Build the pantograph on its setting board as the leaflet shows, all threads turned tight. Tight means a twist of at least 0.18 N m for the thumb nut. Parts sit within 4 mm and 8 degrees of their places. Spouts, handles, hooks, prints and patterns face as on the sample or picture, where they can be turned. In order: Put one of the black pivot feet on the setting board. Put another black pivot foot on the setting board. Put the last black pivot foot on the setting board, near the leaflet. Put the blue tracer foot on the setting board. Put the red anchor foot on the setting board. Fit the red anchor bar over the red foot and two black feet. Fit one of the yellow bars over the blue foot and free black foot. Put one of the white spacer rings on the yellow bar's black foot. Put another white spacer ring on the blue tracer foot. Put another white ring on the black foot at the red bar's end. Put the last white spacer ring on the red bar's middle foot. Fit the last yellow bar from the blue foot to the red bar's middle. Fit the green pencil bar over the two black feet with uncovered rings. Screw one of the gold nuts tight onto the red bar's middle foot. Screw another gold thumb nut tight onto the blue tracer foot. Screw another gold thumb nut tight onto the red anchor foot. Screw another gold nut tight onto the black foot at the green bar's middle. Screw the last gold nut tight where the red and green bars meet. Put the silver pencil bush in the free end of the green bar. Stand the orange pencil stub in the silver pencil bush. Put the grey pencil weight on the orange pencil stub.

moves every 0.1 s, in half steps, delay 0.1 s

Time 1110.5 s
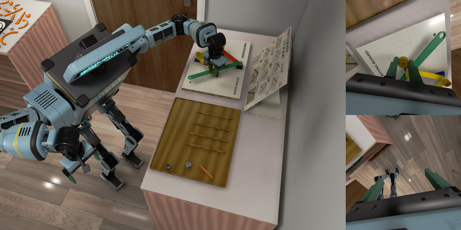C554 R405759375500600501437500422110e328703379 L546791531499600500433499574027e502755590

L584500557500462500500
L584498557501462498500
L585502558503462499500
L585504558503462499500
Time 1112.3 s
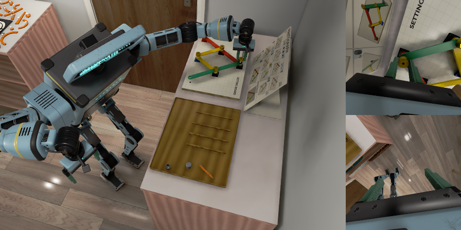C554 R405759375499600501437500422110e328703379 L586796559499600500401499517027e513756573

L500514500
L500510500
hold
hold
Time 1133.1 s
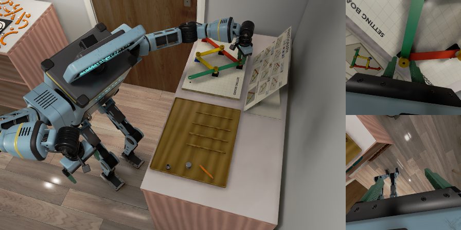C554 R405759375499600501437500422110e328703379 L587799559499600500459499591035e512757574

L500502500500390500500
L500500500500390500500
L500500500500388500500
L500500500500388500500
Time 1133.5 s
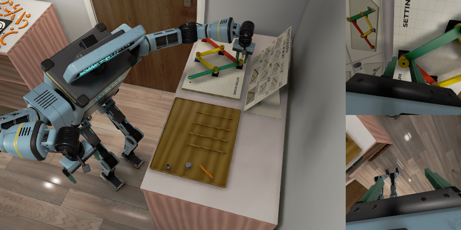C554 R405759375499600501437500422110e328703379 L587799559499600501405499531035e513757573

L500500500498388499500
L500500500500390500500
L499500502500388500500
L500500500500388500500
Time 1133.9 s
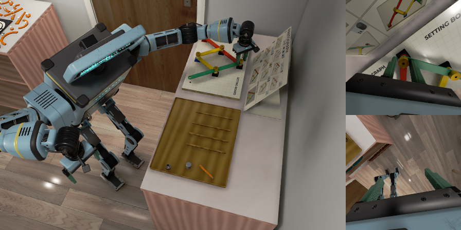C554 R405759375499600501437500422110e328703379 L587799559499600500413499450035e513758573

L499500502500390500500
L500500500500390500500
L500500500500388500500
L500500500500390500500
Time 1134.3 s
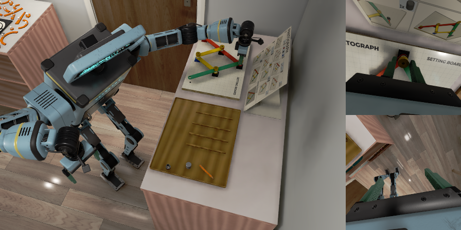C554 R405759375499600501437500422110e328703379 L587799559499600500479500402035e513759573

L500500500500390500500
L500500500500388500500
L500500500500390500500
L500500500500390500500e499496502
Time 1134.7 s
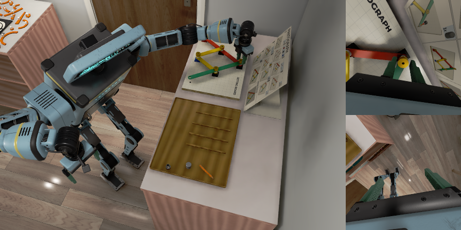C554 R405759375499600501437500422110e328703379 L587799559499600500558501419035e513759572

L500500500500388500500
L500500500500394500489
L500500500500426500500
L500500500500466500500
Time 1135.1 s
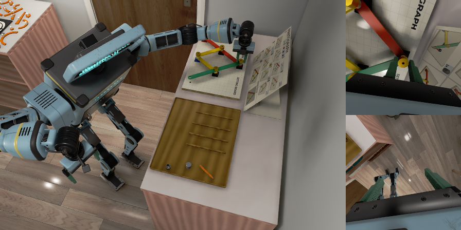C554 R405759375499600501437500422110e328703379 L587799559499600500599501483027e513759572

L500500500500526500500
L500500500500578500500
L500500500500600500496
L500500500500606500500
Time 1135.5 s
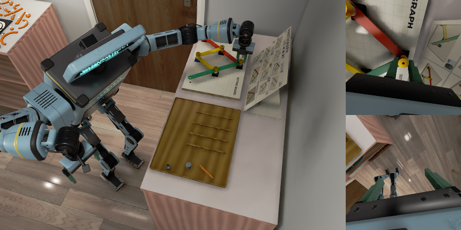C554 R405759375499600501437500422110e328703379 L587799559499600500590501456027e513759573

L500500500500606500500
L500500500500606500500
L500500500500604500500
L500500500500604500500
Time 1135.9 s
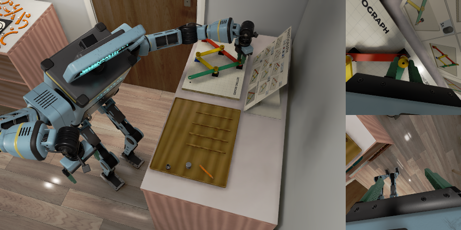C554 R405759375499600501437500422110e328703379 L587799559499600500531500405027e513758573

L500500500500604500500
L500500500500604500500
L500500500500604500500
L500500500500604500500
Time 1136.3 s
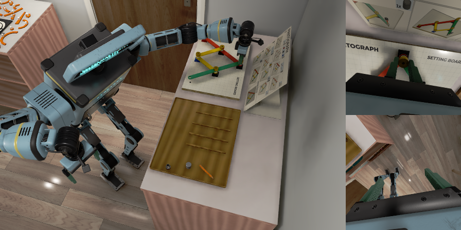C554 R405759375499600501437500422110e328703379 L587799559499600500455500411027e513758573

L501500498500604500500
L501500498500604500500
L501500498498604499500
L500500500498604499500
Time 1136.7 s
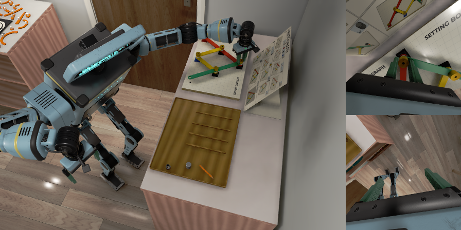C554 R405759375499600501437500422110e328703379 L587800559499600501405499468027e513757573

L501500498500604500500
L501500498500604500500
L501500498498604499500
L501500498498606499500
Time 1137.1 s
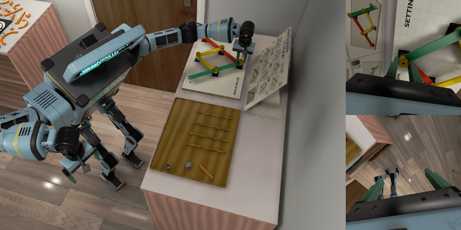C554 R405759375499600501437500422110e328703379 L587800559499600501410499545027e513757573

L501500498500604500500
L501500498500604500500
L501500498498604499500
L500500500498598499500
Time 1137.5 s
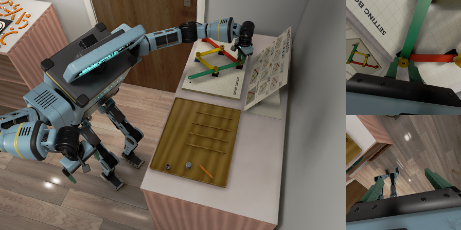C554 R405759375499600501437500422110e328703379 L587800559499600501468499595027e513756573

L501500498498560499500
L501500498500520500500
L501500498500504500500
hold
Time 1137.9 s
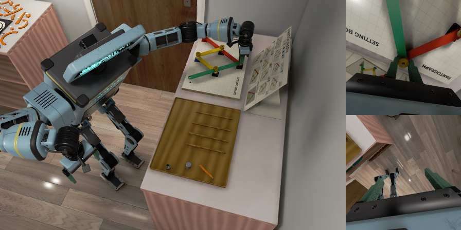C554 R405759375499600501437500422110e328703379 L587800559499600501504499600027e512756574

hold
L500500500498494499510
L500500500498484499509
L500500500500448500500
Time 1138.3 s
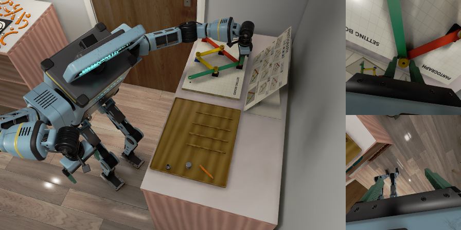C554 R405759375499600501437500422110e328703379 L587800559499600500502500600037e512756574

L500500500500410500500
L500500500500392500500
L499500502500390500500
L500500500500390500500
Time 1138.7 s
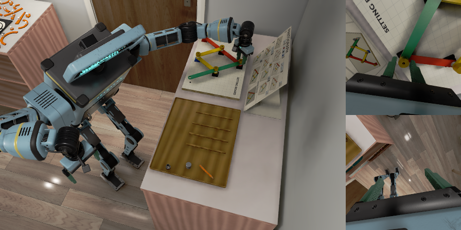C554 R405759375499600501437500422110e328703379 L587799559499600501440499580036e512756574

L500500500500388500500
L500500500498388499500
L500500500498388499500
L500500500500390500500
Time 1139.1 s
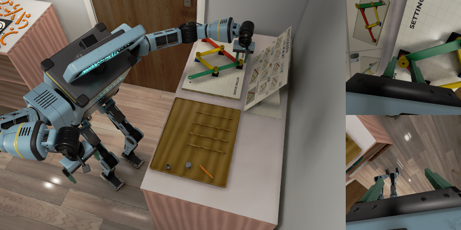C554 R405759375499600501437500422110e328703379 L587799559499600500400499509036e512757573

L500500500500390500500
L500502500500388500500
L500500500500390500500
L500500500500390500500
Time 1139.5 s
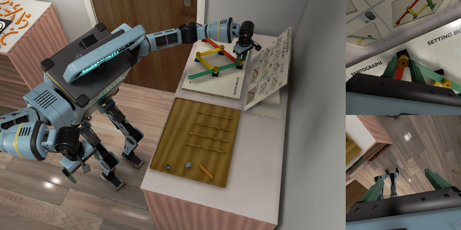C554 R405759375499600501437500422110e328703379 L587800559499600500426500433036e512758573

L500500500500388500500
L500500500500388500500
L500500500500390500500
L500500500500390500500
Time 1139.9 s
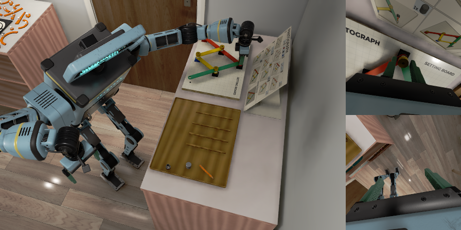C554 R405759375499600501437500422110e328703379 L587800559499600500500500400036e513758573

L500500500500390500500
L500500500500390500500
L500500500500388500500
L500500500500388500500
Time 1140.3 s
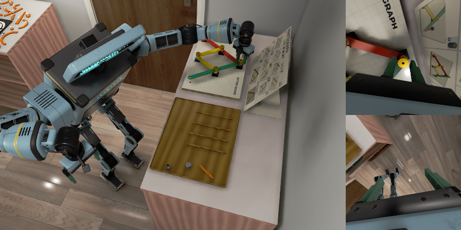C554 R405759375499600501437500422110e328703379 L587799559499600500574501433036e513759572

L500500500500396500488
L500500500500426500500
L500500500500468500500
L500500500500530500500
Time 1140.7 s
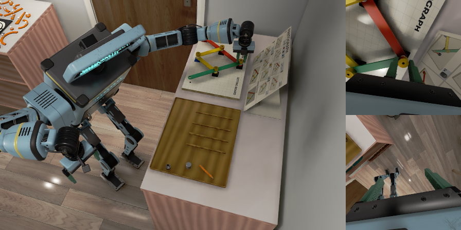C554 R405759375499600501437500422110e328703379 L587800559499600500600501491027e513760572

L500500500500582500496
L500500500500604500500
L500500500500610500500
L500500500500610500500
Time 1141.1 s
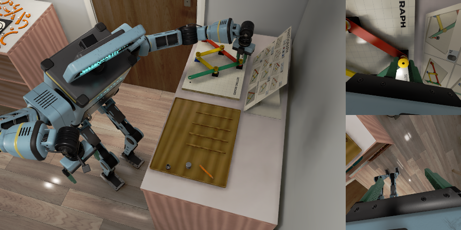C554 R405759375499600501437500422110e328703379 L587800559499600500578501437027e513760572

L500500500500610500500
L500500500500610500500
L500500500500610500500
L500500500500610500500
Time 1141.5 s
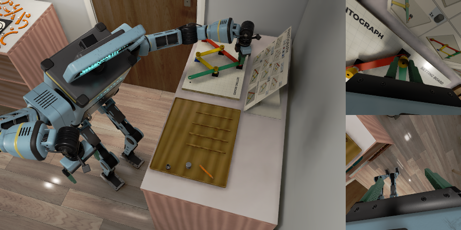C554 R405759375499600501437500422110e328703379 L587800559499600500506500400027e513759573

L500500500500610500500
L500500500500610500500
L500500500500610500500
L500500500501610498500
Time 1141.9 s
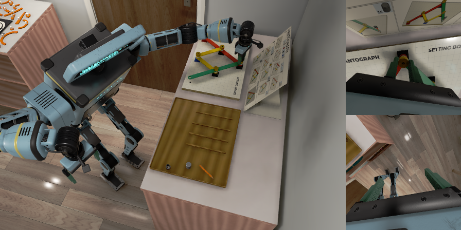C554 R405759375499600501437500422110e328703379 L587800559499600500431499427027e513758573

L500500500501610498500
L500500500500610500500
L500500500500612500500
L501502498500612500500
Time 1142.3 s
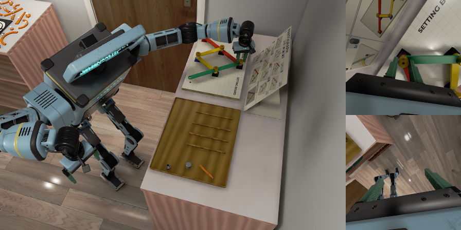C554 R405759375499600501437500422110e328703379 L587800559499600500400499500028e512757573

L500502500500604500500
L500500500500568500500
L500500500500528500500
hold
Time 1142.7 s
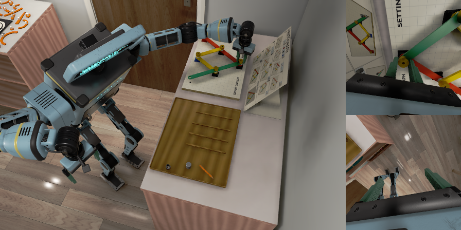C554 R405759375499600501437500422110e328703379 L587800559499600500417499556028e512757573

hold
L501500498500538500500
L501500498500572500500
L500500500500556500500
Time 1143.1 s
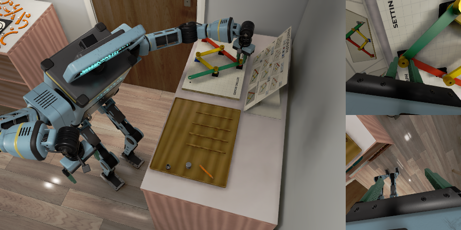C554 R405759375499600501437500422110e328703379 L587800559499600500429499571027e512757573

hold
hold
hold
L500500500500542500500
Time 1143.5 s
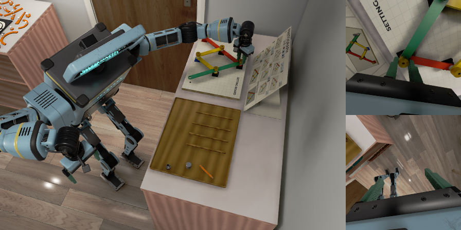C554 R405759375499600501437500422110e328703379 L587800559499600500442499581027e512757573

L500502500500574500500
L500502500500556500500
hold
hold
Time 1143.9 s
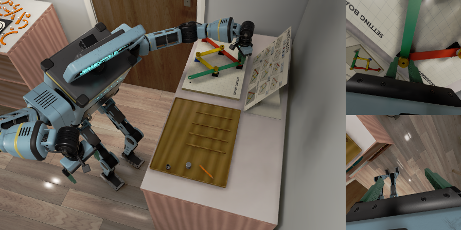C554 R405759375499600501437500422110e328703379 L587800559499600500473500596027e512756573

hold
L501500498500502500490
L501500498500502500510
hold
L502498501500502500500
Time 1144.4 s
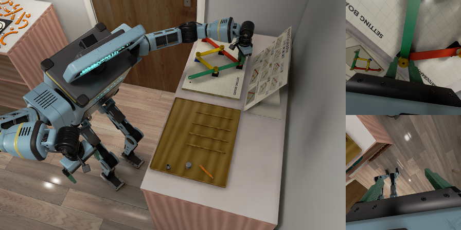C554 R405759375499600501437500422110e328703379 L587800559499600500473500596035e512756573

hold
L500500500
hold
hold
hold
